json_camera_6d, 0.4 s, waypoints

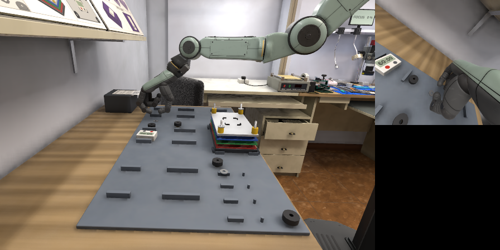R -118 -40 791, -3 93 36, -100 -5 6, 9, tips 22 36 128, 23 76 130, 8 53 89, -13 48 80. Base. Camera 281, 3 -93 -36
{"arm": {"position": [-0.118, -0.040, 0.791], "rotation": [-0.070, 0.353, -0.933, -0.997, -0.049, 0.057], "gripper": 0.009, "thumb": [0.022, 0.036, 0.128], "index": [0.023, 0.076, 0.130], "middle": [0.008, 0.053, 0.089], "ring": [-0.013, 0.048, 0.080]}, "base": [0.000, 0.000, 0.000]}

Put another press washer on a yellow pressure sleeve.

{"arm": {"position": [-0.119, -0.013, 0.799], "rotation": [-0.071, 0.353, -0.933, -0.997, -0.050, 0.057], "gripper": 0.009, "thumb": [0.022, 0.037, 0.128], "index": [0.024, 0.076, 0.130], "middle": [0.008, 0.052, 0.089], "ring": [-0.013, 0.048, 0.080]}, "base": [0.000, 0.000, 0.000]}
